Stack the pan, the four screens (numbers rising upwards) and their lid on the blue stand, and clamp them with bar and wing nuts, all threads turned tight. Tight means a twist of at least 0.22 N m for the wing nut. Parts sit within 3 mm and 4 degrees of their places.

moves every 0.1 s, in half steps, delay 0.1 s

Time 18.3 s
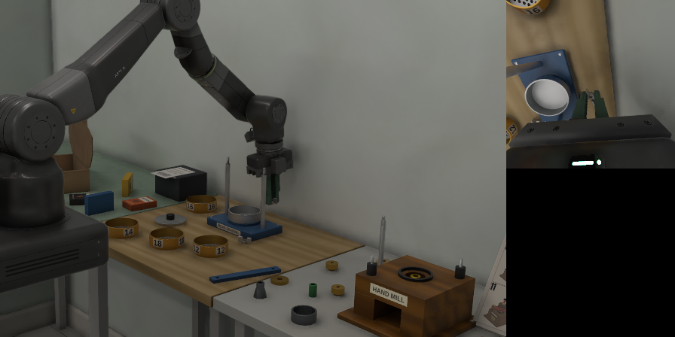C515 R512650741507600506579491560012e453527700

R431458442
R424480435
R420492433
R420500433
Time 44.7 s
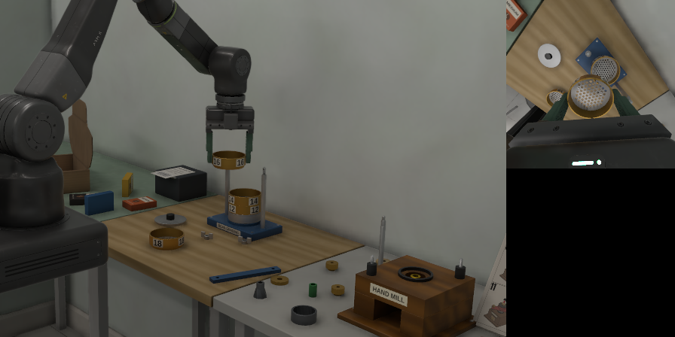C515 R492626725500600500600500509079e438504686

R539558534
R518564517
R506548506
R500526500
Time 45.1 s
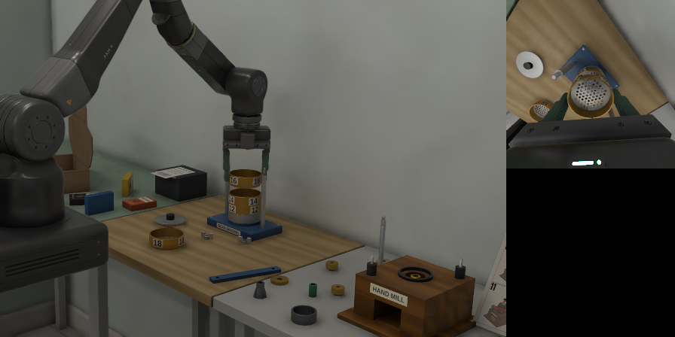C515 R498639731500600500600500509079e445514694

R499510498
hold
hold
hold
R497504499
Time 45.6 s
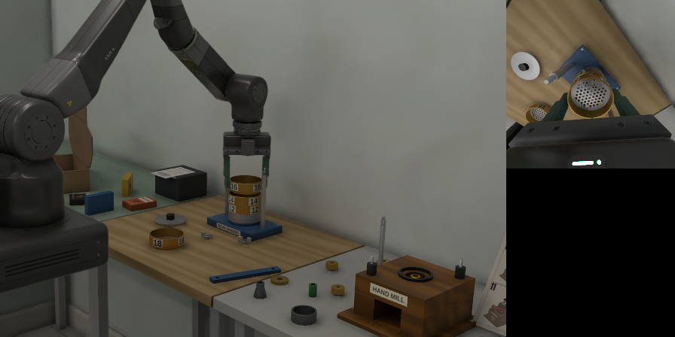C515 R498640731500600500600500509079e445514694

R497510499
R499512498
R499510498
R499506498
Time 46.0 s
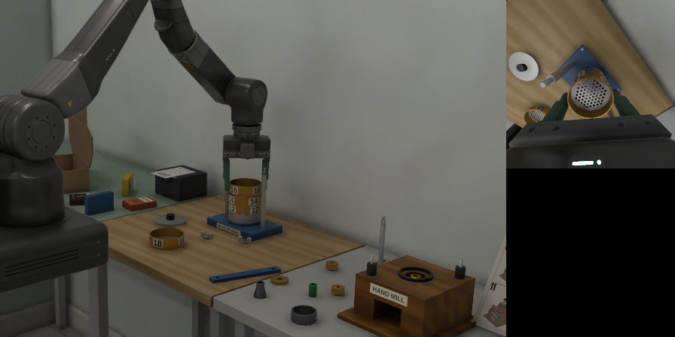C515 R498643731500600500600500509079e446516695

hold
hold
R499500498500500500519
hold
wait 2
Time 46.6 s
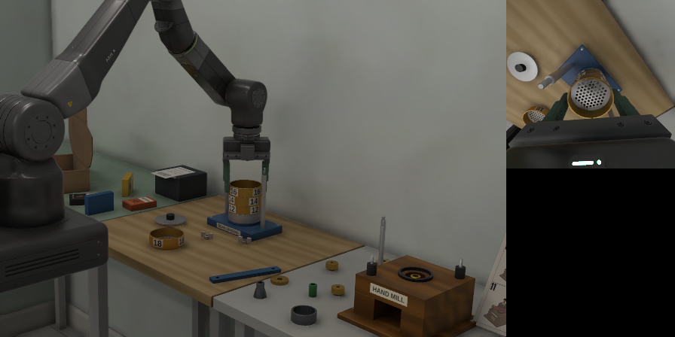C515 R498643731500600500600500509088e446516695

hold
hold
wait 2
R499482498
R496462498
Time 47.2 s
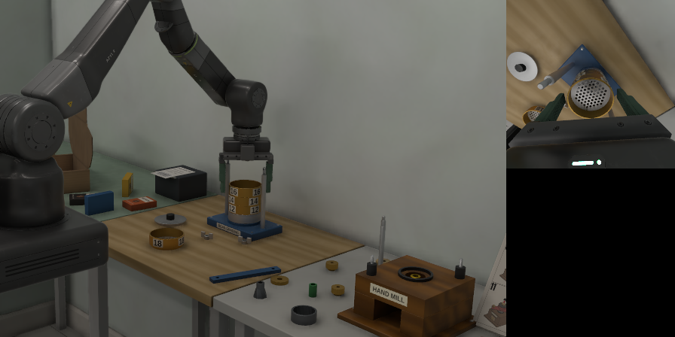C515 R498642731500600500600500509098e446515695

R491434494
R481418486
R458432468
R435460452
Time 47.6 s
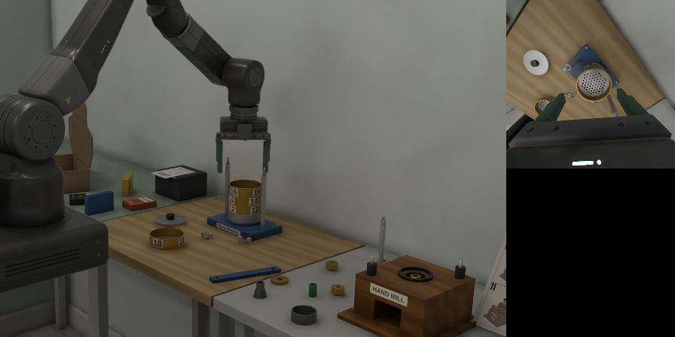C515 R493628727500600500600500509098e439505688

R423496445
R421524444
R421538444
R422540443
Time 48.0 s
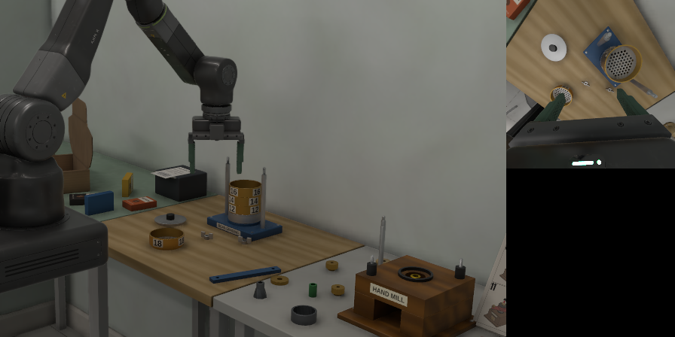C515 R476631715500600500600500509098e431498683

R422540443
R422542443
R428552449
R439564454
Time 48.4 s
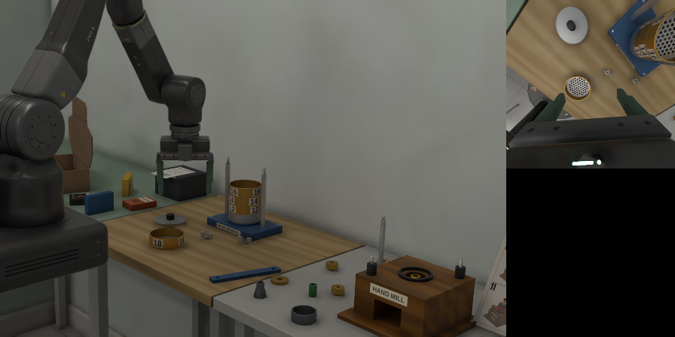C515 R460641703500600500600500509098e428498685

R459570470
R479566485
R491548494
R498528497
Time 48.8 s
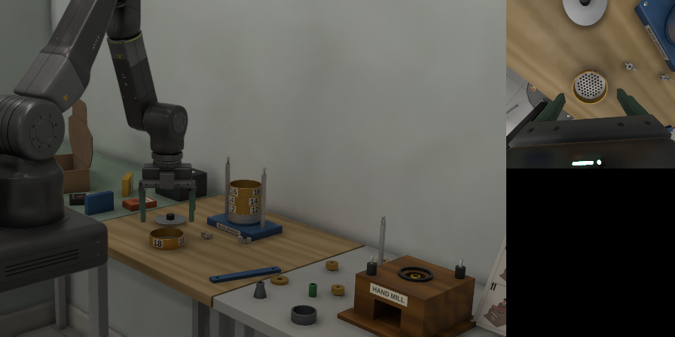C515 R454655698500600500600500509098e432507695

R499510498
hold
R499498498
hold
R499502498
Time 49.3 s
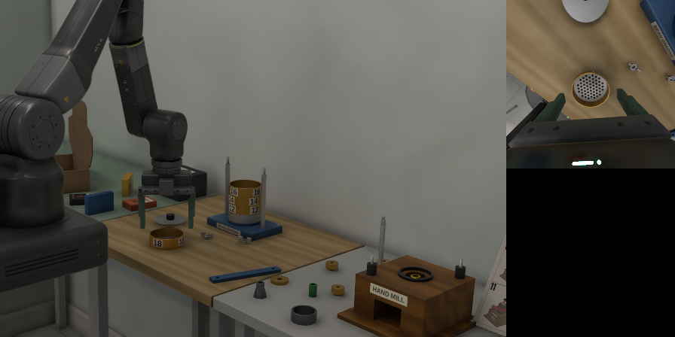C515 R454657698500600500600500509098e433508696

R499508498
R500518500
R500526500
R499530498
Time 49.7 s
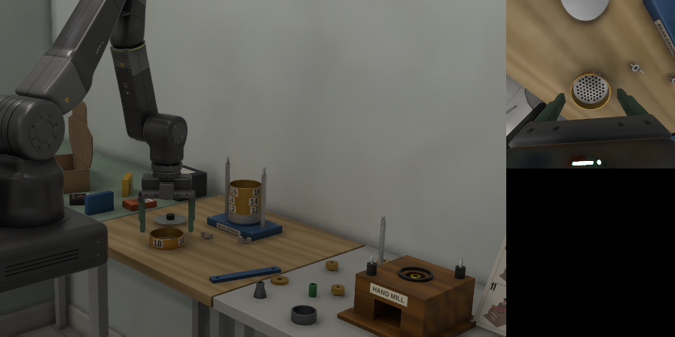C515 R454661698500600500600500509098e435511699

R499526498
R500518500
R499508498
hold
